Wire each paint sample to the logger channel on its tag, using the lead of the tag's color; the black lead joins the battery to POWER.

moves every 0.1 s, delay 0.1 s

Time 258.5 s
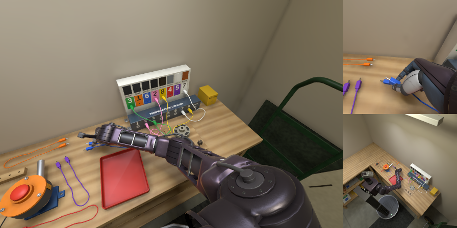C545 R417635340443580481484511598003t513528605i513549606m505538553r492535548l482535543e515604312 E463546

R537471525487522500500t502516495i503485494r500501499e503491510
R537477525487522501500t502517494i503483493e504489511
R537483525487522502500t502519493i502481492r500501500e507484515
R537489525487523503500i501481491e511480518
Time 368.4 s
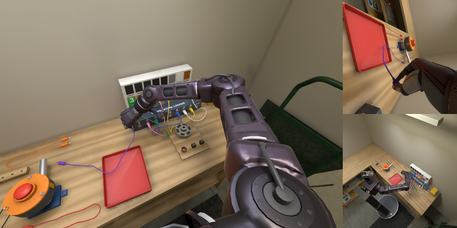C545 R457620350468589532430500428001t513529604i514549605m506538553r491536547l482535543e549561336 E463546

R528504515500504500500
R539508521500506500500
R545511524500508500500
R547515525500509500500e522497494
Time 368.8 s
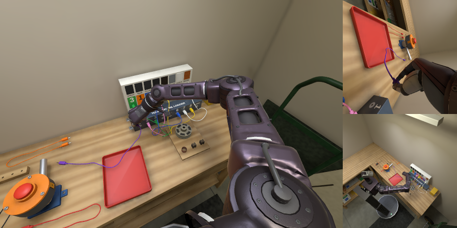C545 R466621355469589534427501432001t513529604i514549605m506538553r491536547l482535543e556562334 E463546

R546517525500509500500
R546519526499509500500
R546519526499509500500
R547519526500509499500
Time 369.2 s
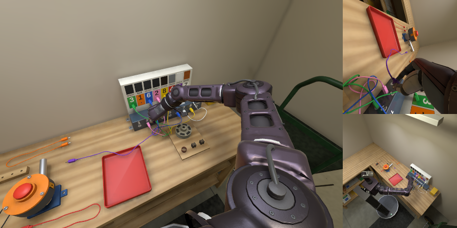C545 R485626365474589537418500442001t513529604i514549605m506538553r491536547l482535543e566563330 E463546

R546518526500509499500
R542517525500508500500
R537519524500506500500e503501498
R522525522
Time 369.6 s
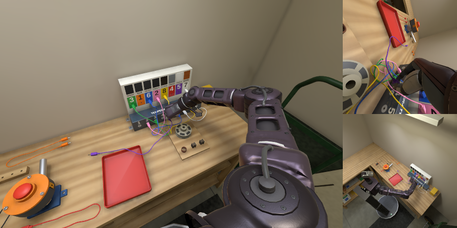C545 R503633375478589540412500453001t513529604i514549605m506538553r491536547l482535543e572567327 E463546

R507530518500501499500
R498528514
R497521512
R499513508
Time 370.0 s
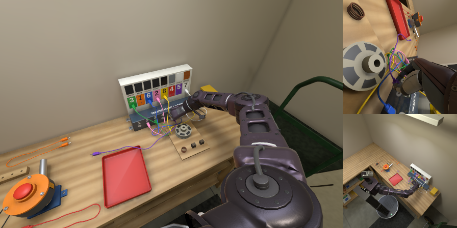C545 R508643382480589541410500455001t513529604i514549605m506538553r491536547l482535543e566573328 E463546

hold
hold
R502503503
hold
